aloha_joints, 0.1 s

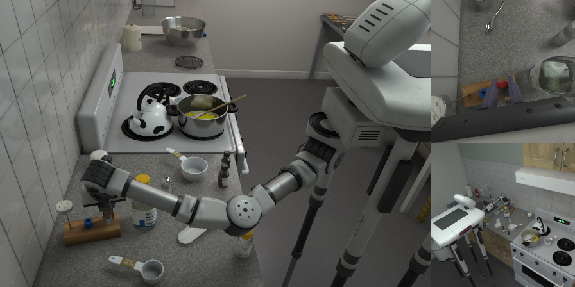R joints -42 81 65 60 86 95 60, 892 70 1013, 8 -44 -89, -98 -20 1, 21. Torso joints 678. Base. Camera 685 814 1781, -11 -80 -58, -99 8 7
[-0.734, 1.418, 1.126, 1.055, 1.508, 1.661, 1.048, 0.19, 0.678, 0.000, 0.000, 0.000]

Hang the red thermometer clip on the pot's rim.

[-0.731, 1.435, 1.119, 1.049, 1.499, 1.673, 1.042, 0.13, 0.678, 0.000, 0.000, 0.000]
